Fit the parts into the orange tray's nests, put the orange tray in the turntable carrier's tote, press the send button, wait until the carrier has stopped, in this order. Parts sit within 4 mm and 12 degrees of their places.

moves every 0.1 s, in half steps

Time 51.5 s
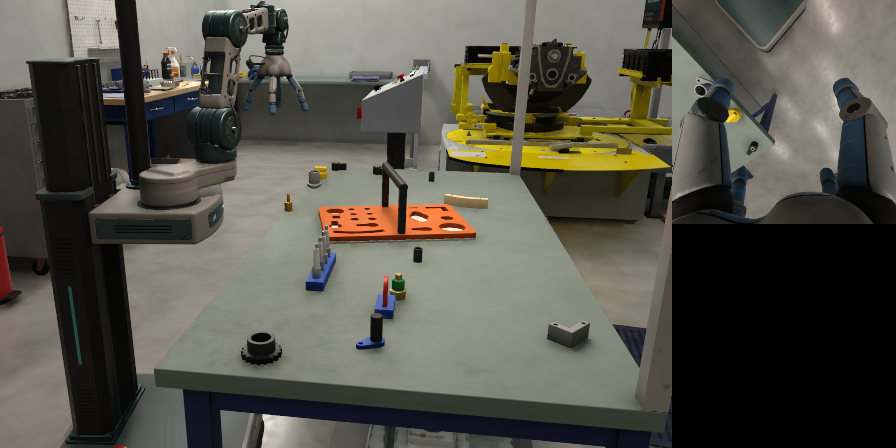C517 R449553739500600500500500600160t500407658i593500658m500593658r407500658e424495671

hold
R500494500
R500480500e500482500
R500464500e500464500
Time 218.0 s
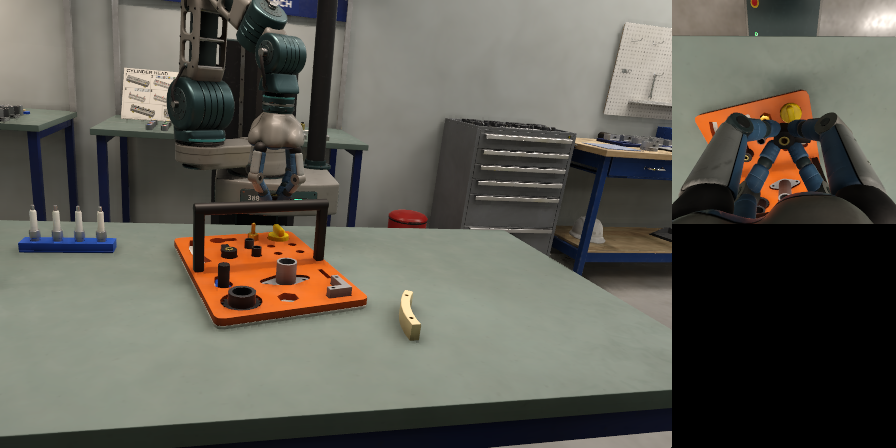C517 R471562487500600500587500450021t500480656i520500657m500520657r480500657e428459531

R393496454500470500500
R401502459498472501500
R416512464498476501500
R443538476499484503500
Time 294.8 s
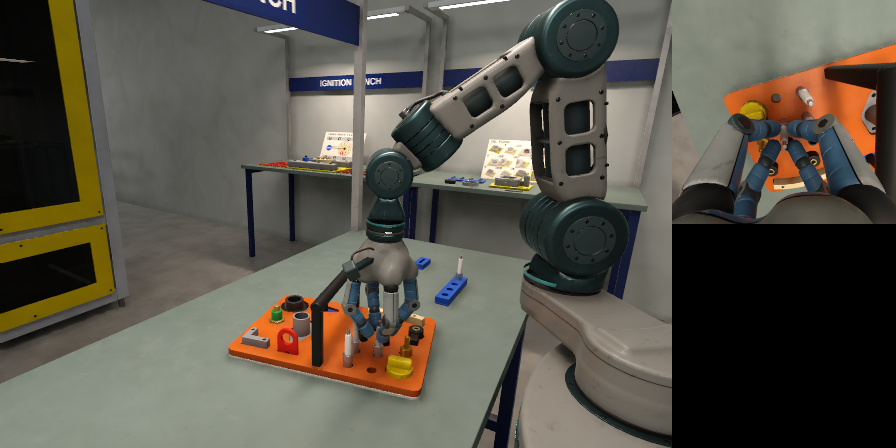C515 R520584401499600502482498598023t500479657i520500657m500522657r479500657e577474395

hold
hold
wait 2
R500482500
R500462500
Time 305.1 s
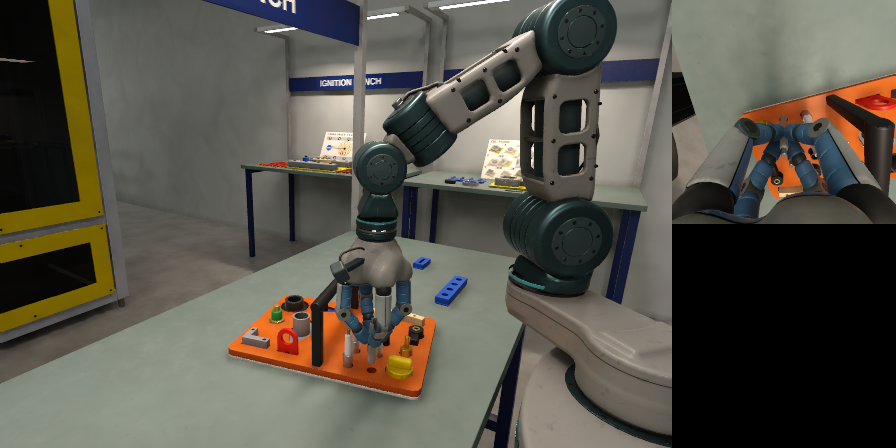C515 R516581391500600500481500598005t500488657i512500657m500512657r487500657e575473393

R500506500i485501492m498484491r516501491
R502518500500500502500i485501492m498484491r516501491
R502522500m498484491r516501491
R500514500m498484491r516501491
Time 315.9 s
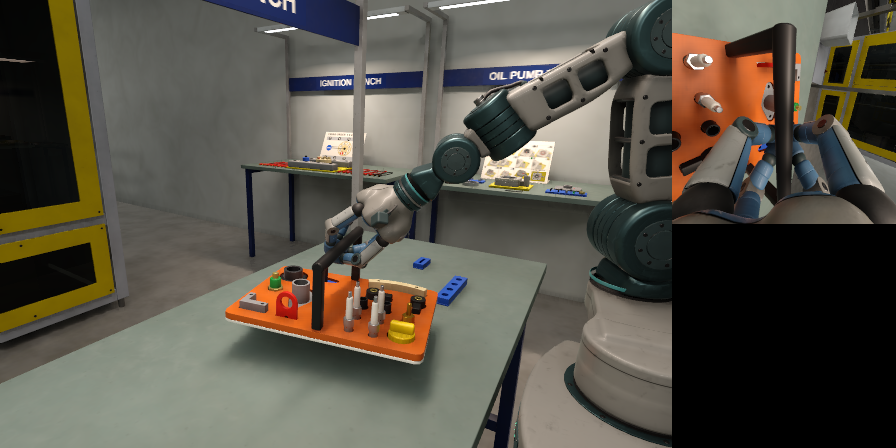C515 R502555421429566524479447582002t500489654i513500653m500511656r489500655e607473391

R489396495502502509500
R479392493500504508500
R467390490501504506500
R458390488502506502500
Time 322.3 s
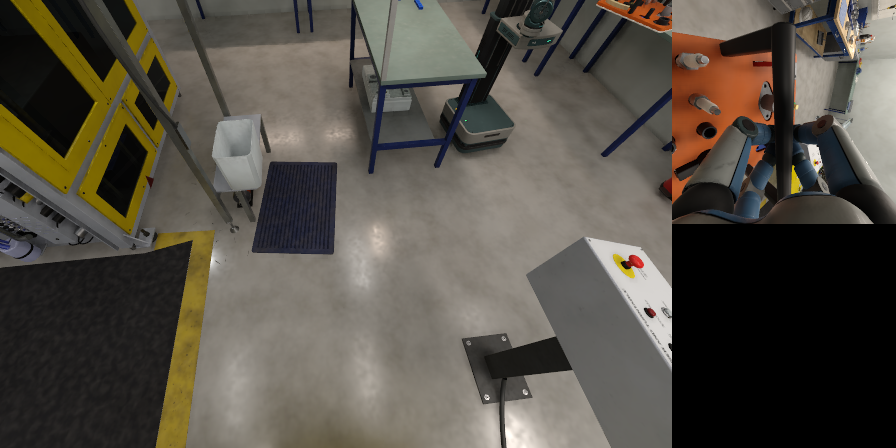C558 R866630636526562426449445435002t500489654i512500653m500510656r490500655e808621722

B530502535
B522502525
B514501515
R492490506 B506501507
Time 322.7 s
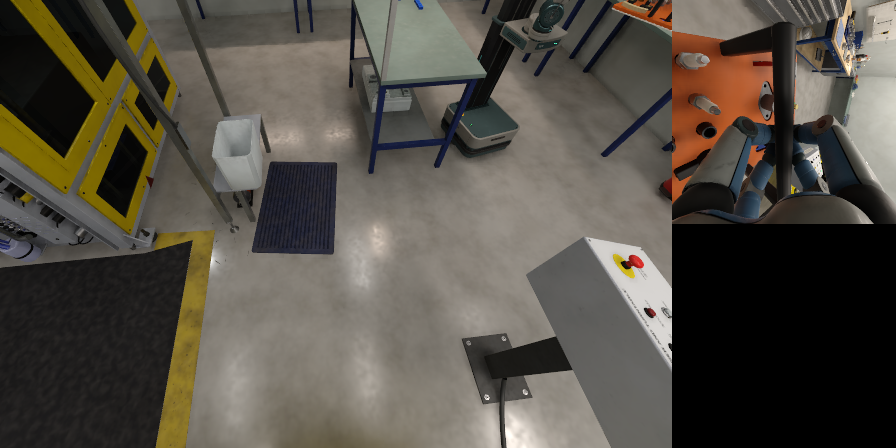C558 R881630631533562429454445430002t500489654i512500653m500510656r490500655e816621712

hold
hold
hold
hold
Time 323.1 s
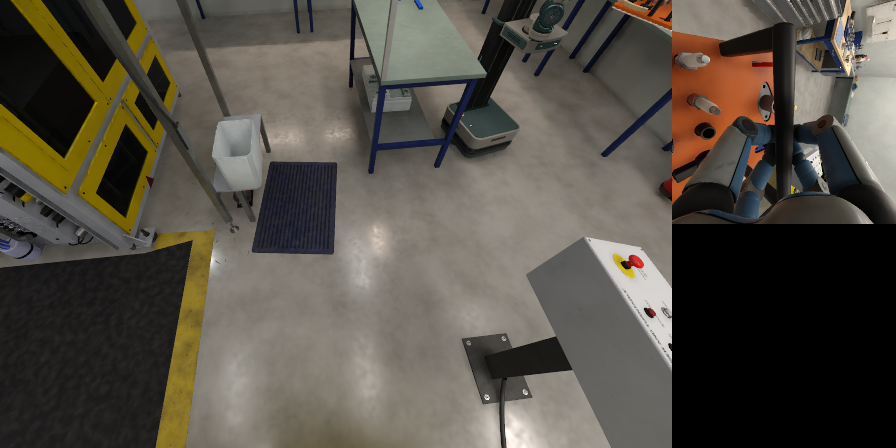C558 R880629631533562429454445431002t500489654i512500653m500510656r490500655e816621712

hold
hold
hold
hold
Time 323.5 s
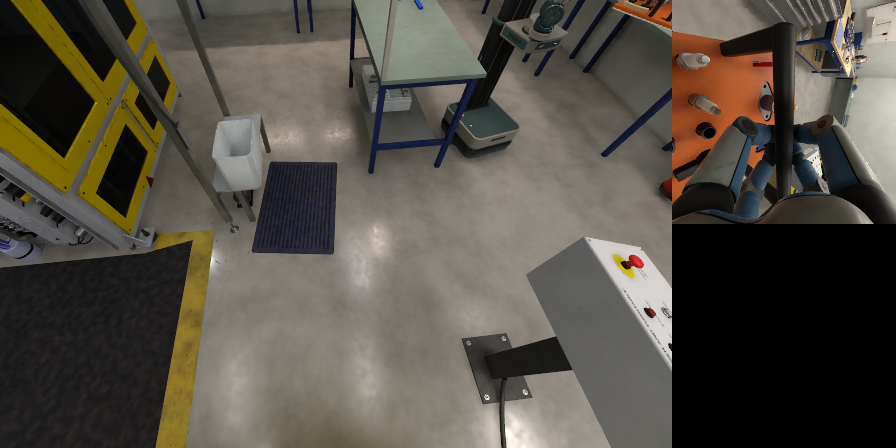C558 R881629631533562429454445430002t500489654i512500653m500510656r490500655e816621712

R496490505 B501500499
B504500497
B509500493
B515500488
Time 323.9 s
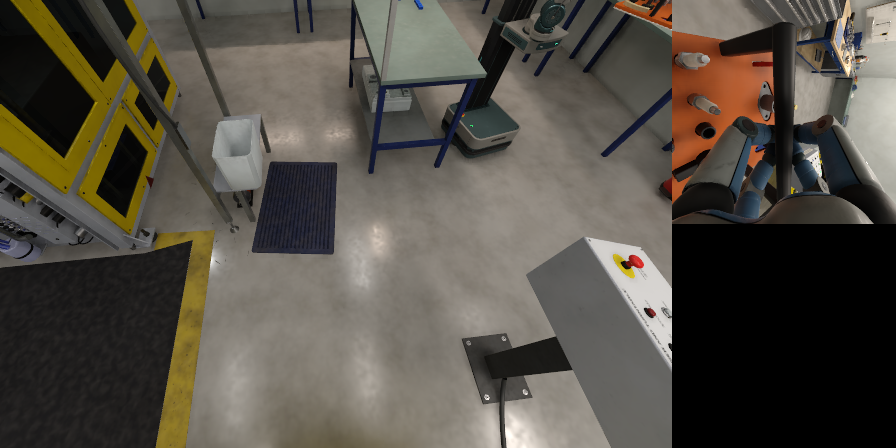C558 R881629630533562429454445430002t500489654i512500653m500510656r490500655e817621710

B521500482
B526499477
B530499472
B535498470
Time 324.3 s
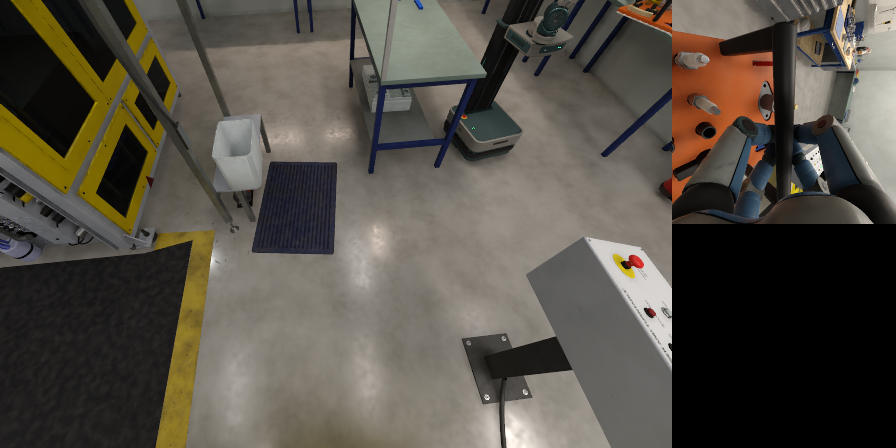C558 R878629616529562427451445433002t500489654i512500653m500510656r490500655e817621699

B540498468
B544498466
B549497464
R495492504 B553497461
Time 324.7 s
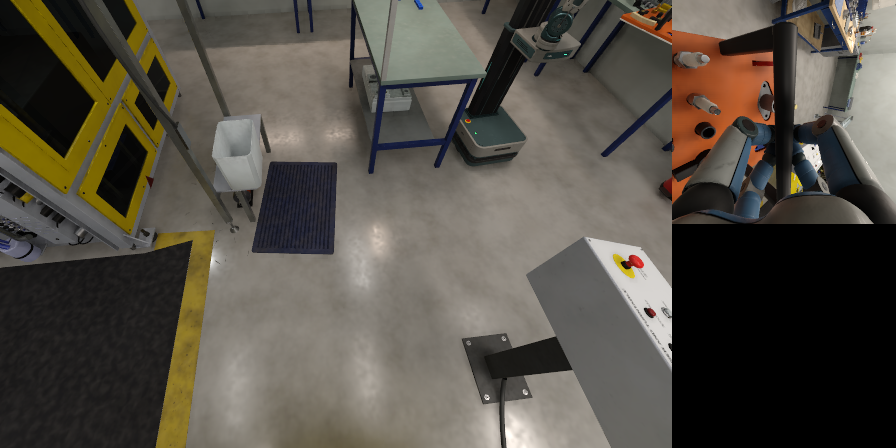C558 R868629593522562425445445438002t500489654i512500653m500510656r490500655e816621681

B556497461
R495494504 B559497460
B563496458
B566496456
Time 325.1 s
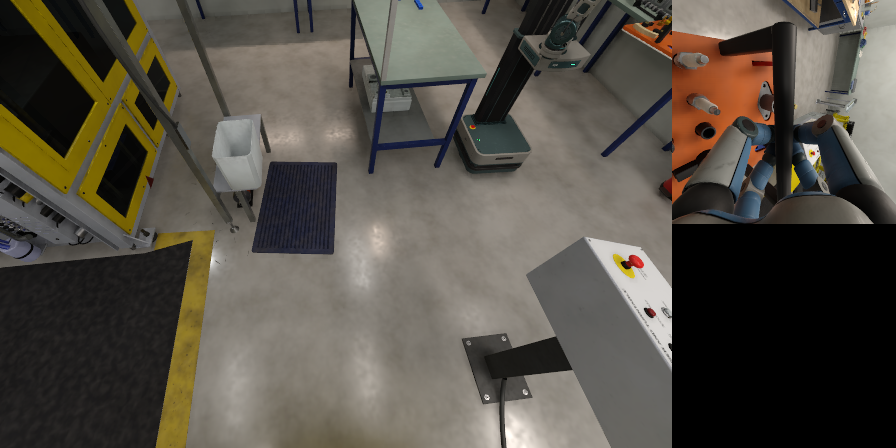C558 R852629562512562423437444445002t500489654i512500653m500510656r490500655e811621657

B568496456
B569496456
B571496455
B572496454
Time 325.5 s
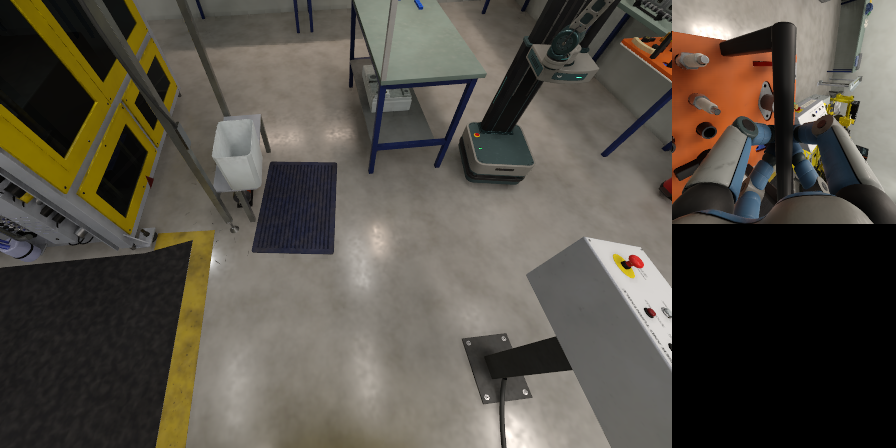C558 R829629529501562422430444455002t500489654i512500653m500510656r490500655e803621628

B573496453
B574496453
B574496453
B573496453
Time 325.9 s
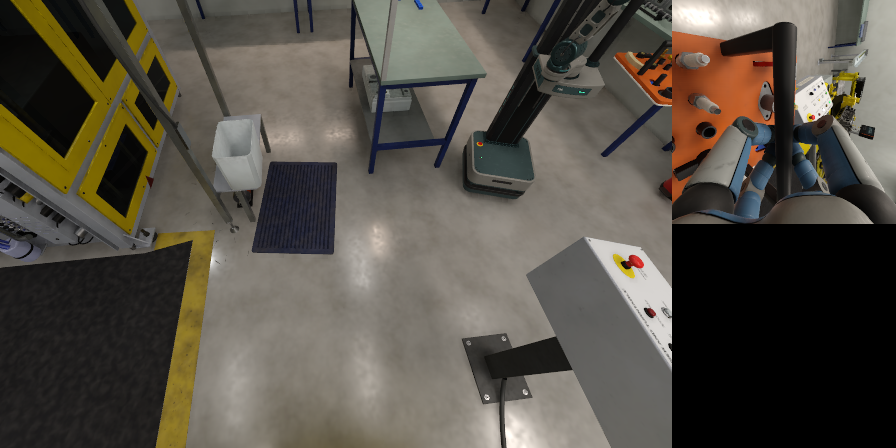C558 R801629497489562422424445466002t500489654i512500653m500510656r490500655e790621600

B573496453
B572496454
B570496455
B568497456
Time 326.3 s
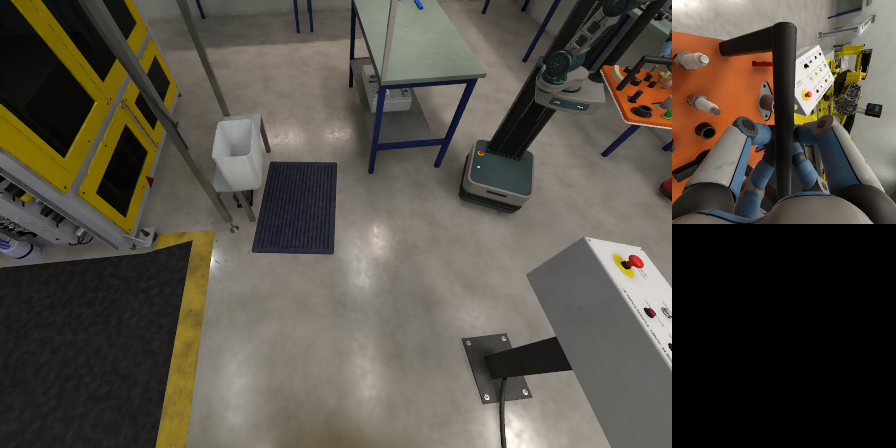C558 R768629471478562425420445478002t500489654i512500653m500510656r490500655e773621575

B565497458
B563497459
B560497461
B557498464
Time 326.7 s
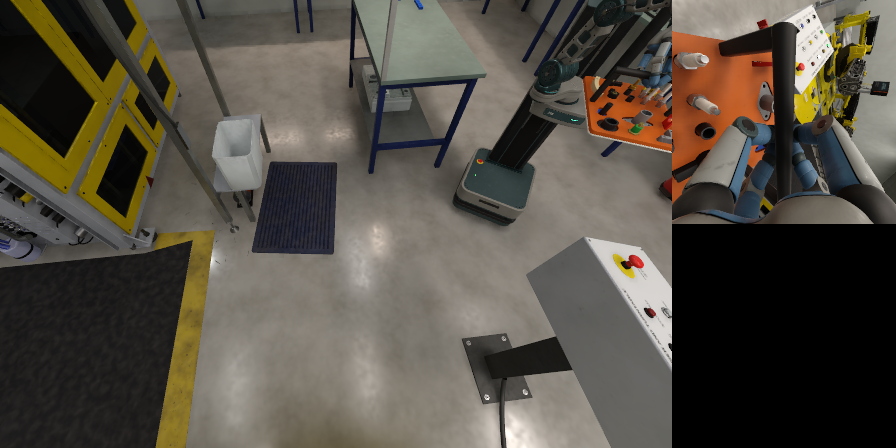C558 R736629453468562429418445489002t500489654i512500653m500510656r490500655e754621555

B554498467
B550498470
B545498472
B541499476
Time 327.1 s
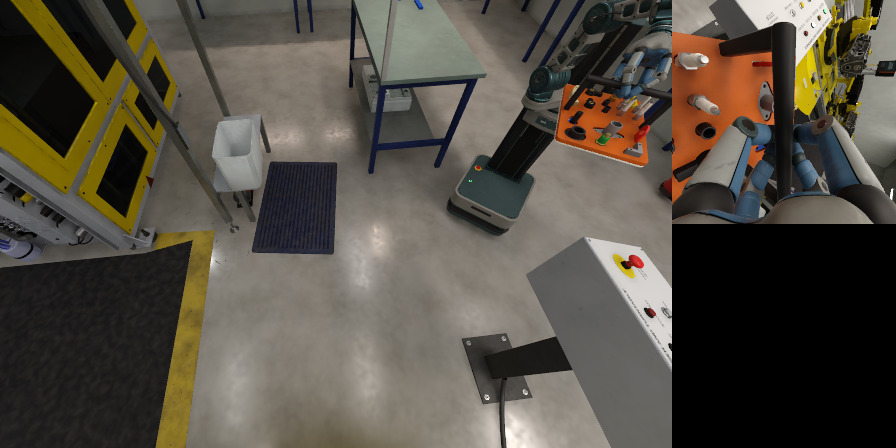C558 R712629442462562432417445496002t500489654i512500653m500510656r490500655e738621541

B537499479
B532499482
R505492504 B527499484
B522500489
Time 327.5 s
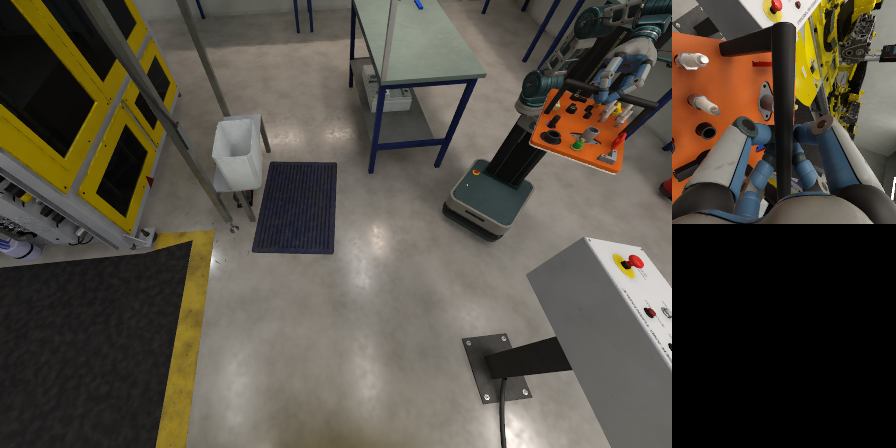C558 R691629435456562435417445503002t500489654i512500653m500510656r490500655e727621532

R505492506 B517500492
B512500494
B506500496
hold
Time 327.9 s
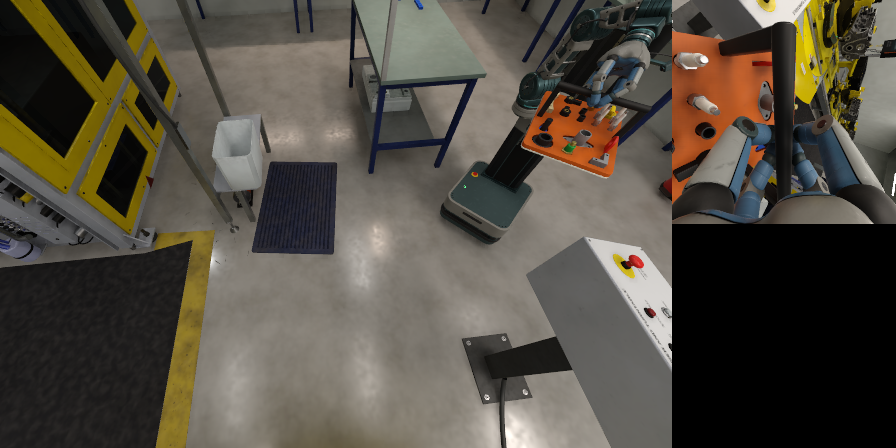C558 R686629432455562436417445504002t500489654i512500653m500510656r490500655e723621529

hold
hold
hold
R502490506 B500500500
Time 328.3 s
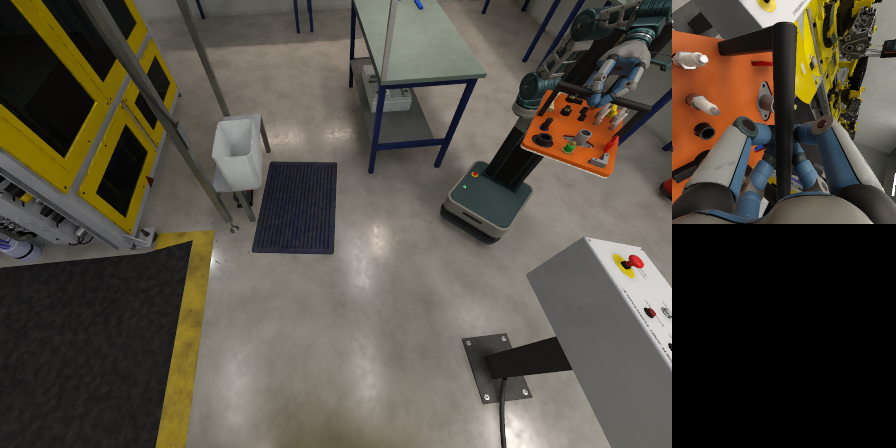C558 R686629432455562436417445504001t500489654i512500653m500510656r490500655e723621529

R504490505 B502500500
B504500500
B508500500
B511500500
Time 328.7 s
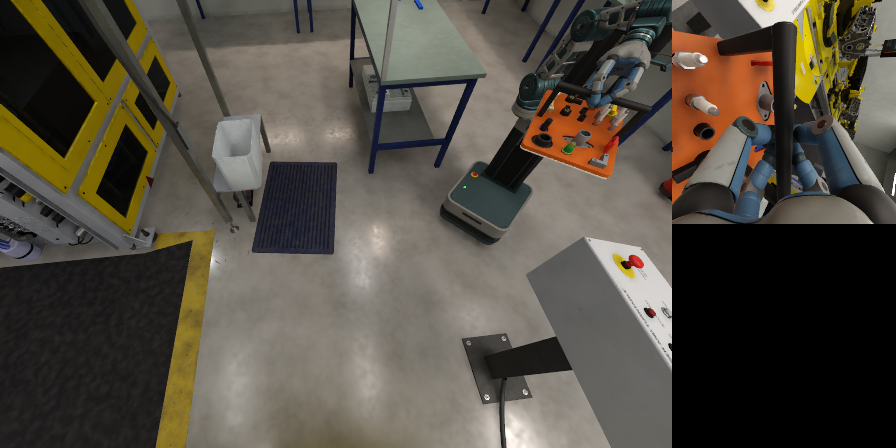C558 R685629431455562436417445504001t500489654i512500653m500510656r490500655e722621527

B515500500
B518500500
B521500500
B524500500
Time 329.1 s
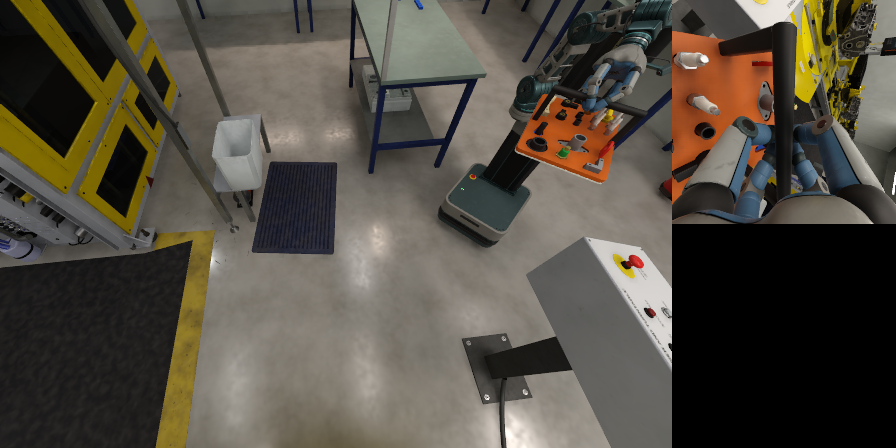C558 R679629426455562436417445505001t500489654i512500653m500510656r490500655e716621521

B528500499
B531500499
B534500498
B538500498
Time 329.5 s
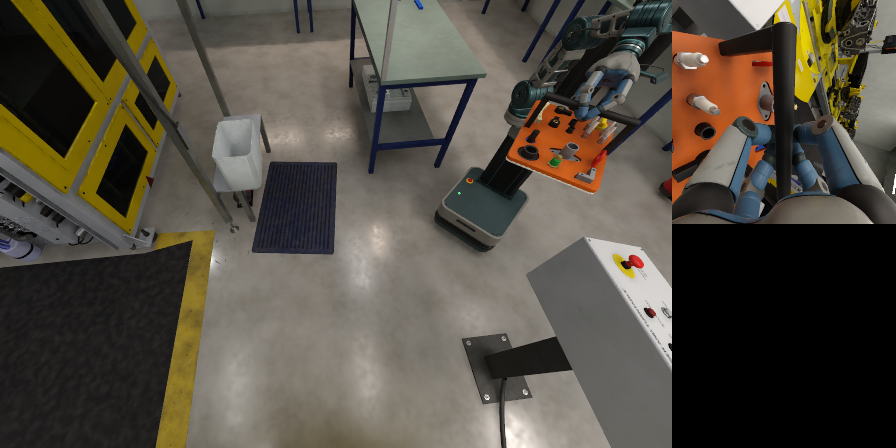C558 R669629417454562437417445506001t500489654i512500653m500510656r490500655e707621512

B541500497
B543500497
B545500496
R502492506 B548500495
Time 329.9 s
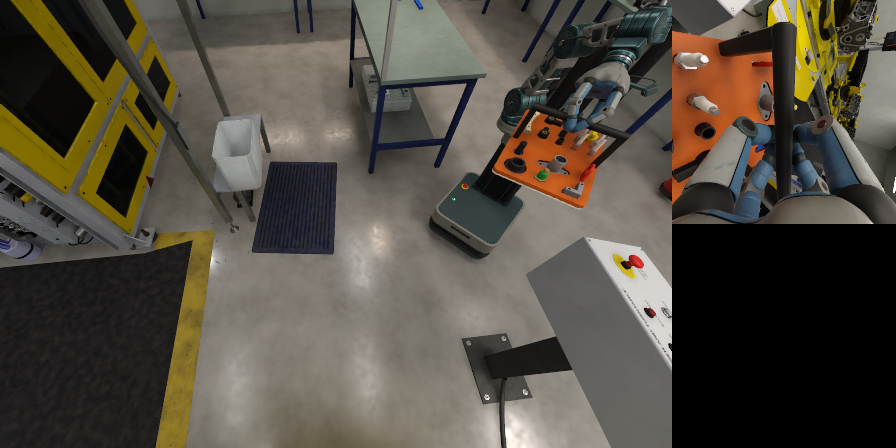C558 R655629404453562437417445507001t500489654i512500653m500510656r490500655e694621498

B551500495
B554500495
B556500494
B558500494
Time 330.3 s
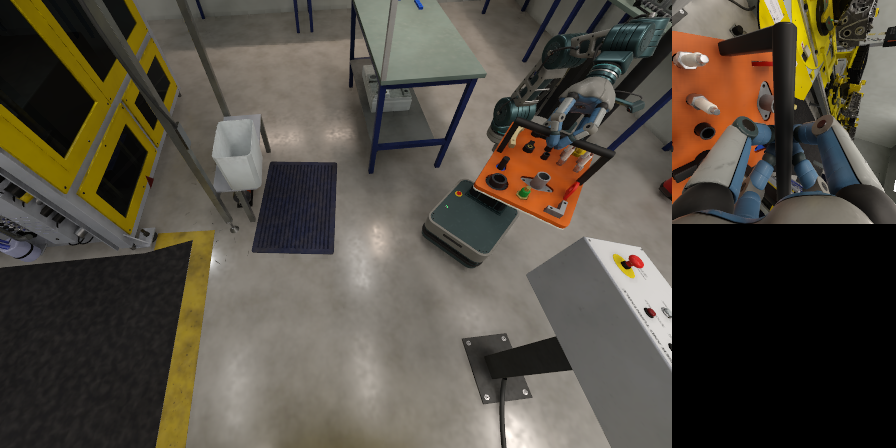C558 R637629388452562438417445508001t500489654i512500653m500510656r490500655e678621482

B560500494
B563500494
B565500493
B566500493
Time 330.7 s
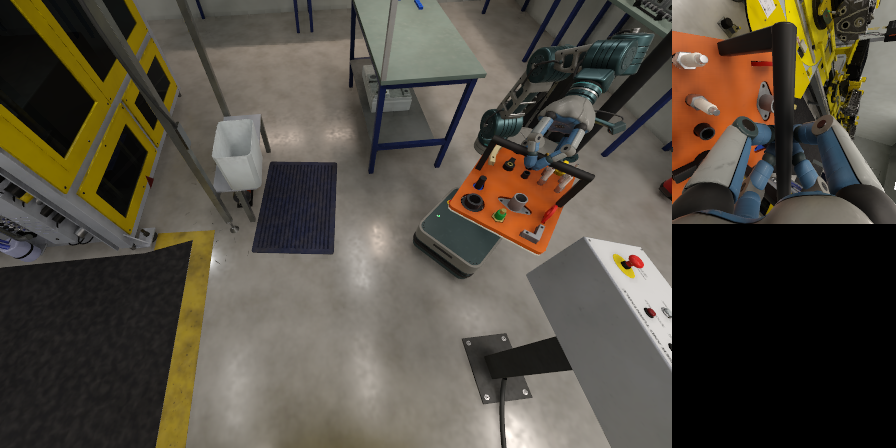C558 R616629370451562439417445509001t500489654i512500653m500510656r490500655e658621463

B567499493
B569499493
B571500494
B572500495
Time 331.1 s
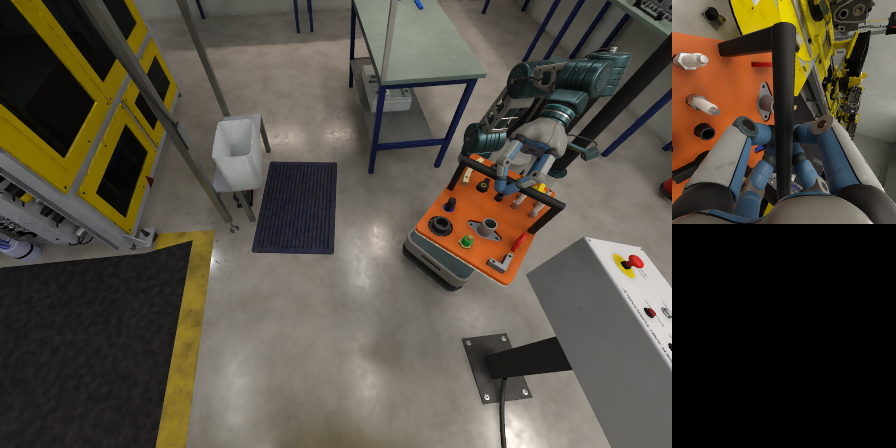C558 R592629350450562440418445511001t500489654i512500653m500510656r490500655e636621443

B573499492
B574499492
B574499494
B575500494
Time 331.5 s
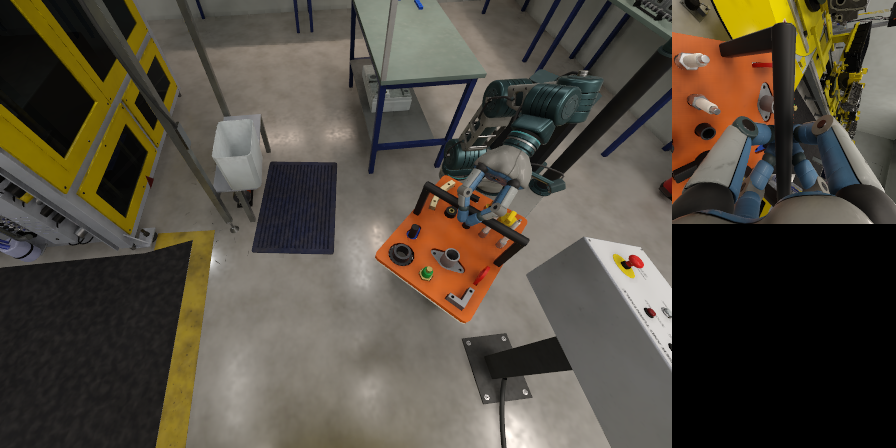C558 R565629330449562441418445513001t500489654i512500653m500510656r490500655e612621422

B575500493
B576499493
B576499492
B576499494
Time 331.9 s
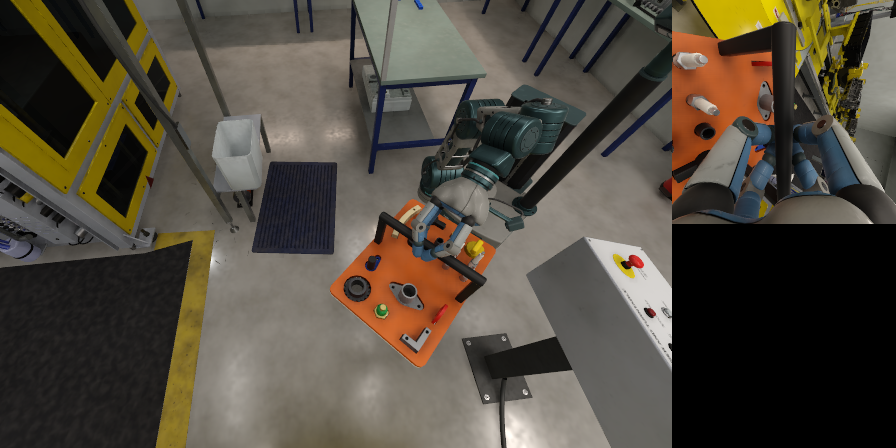C558 R538629310447562442418445515001t500489654i512500653m500510656r490500655e587621400

B576500494
B576500493
B575499492
B574499492
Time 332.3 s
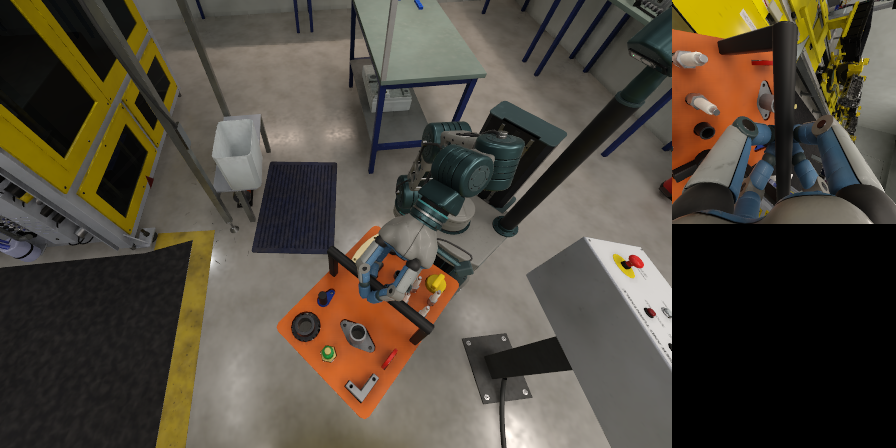C558 R511629290446562443418445516001t500490654i511500652m500510656r490500655e561621379

B573499494
B573500495
B572500494
B570500493
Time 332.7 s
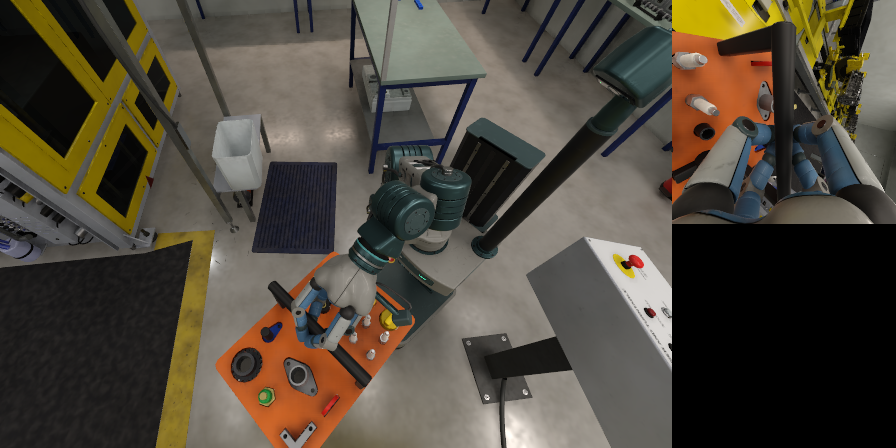C558 R488629273445562444419444518001t500489654i511500652m500510656r490500655e536621360

B569499492
B567499493
B566500495
B564500496
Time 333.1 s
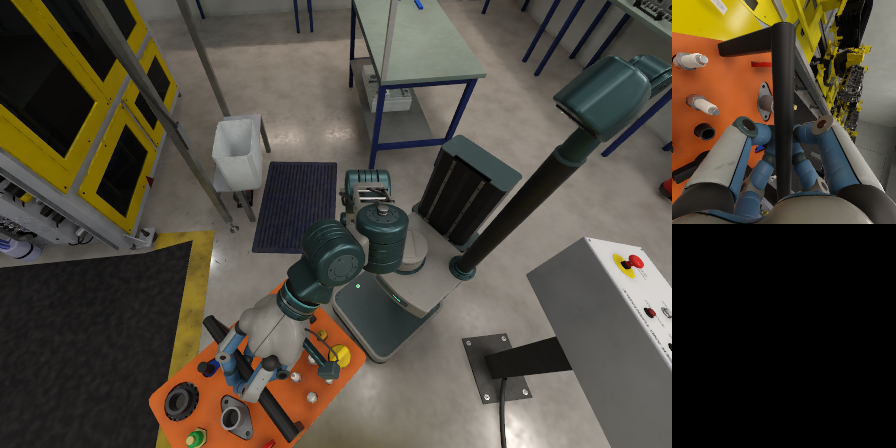C558 R458629255444562445419445520001t500489654i511500652m500510656r490500655e513621342

B562500494
B560499493
B558499494
B556500495
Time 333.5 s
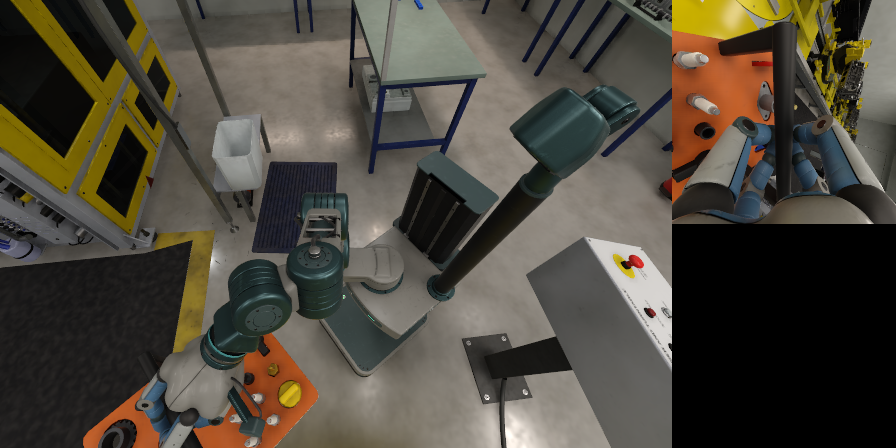C558 R435629241443562447420445522001t500489654i511500652m500510656r490500655e491621327

B553500497
B551500495
B548500495
B545500495
